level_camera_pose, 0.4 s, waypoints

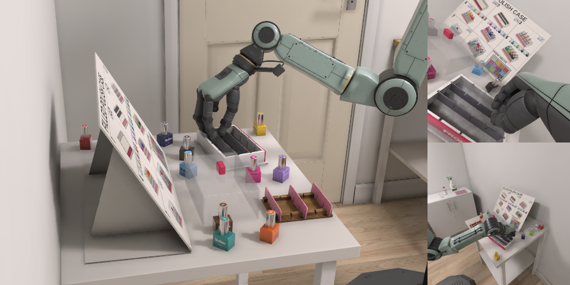R 17 585 1344, -7 100 -5, -91 -8 -41, 8, tips 19 42 148, 30 69 150, 9 70 150, -13 49 74. Base. Camera 632, 1 42 91, 100 -2 0
R504646586493600495409492459008t500500500i500500500m500500500r500500500 B500500500

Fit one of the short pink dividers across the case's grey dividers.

R511636577493600495408492461008r500500505
